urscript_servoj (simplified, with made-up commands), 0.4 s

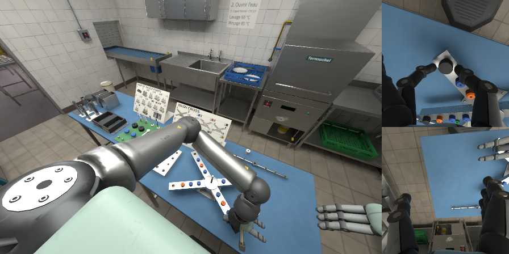R joints 139 62 -133 131 -78 17 63, 397 -324 335, 0 0 -100, 0 100 0, 126, tips 0 -75 145, 23 74 147, 0 74 147, -23 74 147. L joints 73 2 -107 105 -72 -23 113, 322 -78 88, 1 -10 -99, -21 97 -10, 32, tips 0 26 145, 23 -102 129, 0 -24 146, -23 -102 129. Torso joints 915. Base. Head 30 43. Camera 126 39 786, 63 37 -69, 50 -86 0
right: servoj([2.4246, 1.0880, -2.3227, 2.2937, -1.3601, 0.2910, 1.0913])
right: rq_move(0)
right: set_thumb([0.000, -0.075, 0.145])
right: set_index([0.023, 0.074, 0.147])
right: set_middle([0.000, 0.074, 0.147])
right: set_ring([-0.023, 0.074, 0.147])
left: servoj([1.2774, 0.0355, -1.8643, 1.8395, -1.2494, -0.4029, 1.9795])
left: rq_move(190)
left: set_thumb([0.000, 0.026, 0.145])
left: set_index([0.023, -0.102, 0.129])
left: set_middle([0.000, -0.024, 0.146])
left: set_ring([-0.023, -0.102, 0.129])
set_torso([0.915])
set_base([0.000, 0.000, 0.0000])
set_head([0.5281, 0.7567])

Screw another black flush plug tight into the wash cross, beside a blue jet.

right: servoj([2.4235, 1.0870, -2.3228, 2.2936, -1.3592, 0.2904, 1.0920])
left: servoj([1.3011, 0.0063, -1.8994, 1.8466, -1.2415, -0.4186, 2.3475])
left: rq_move(207)
left: set_thumb([0.000, 0.025, 0.145])
left: set_middle([0.000, -0.017, 0.146])
left: set_ring([-0.023, -0.103, 0.129])
set_base([0.000, 0.000, 0.0002])
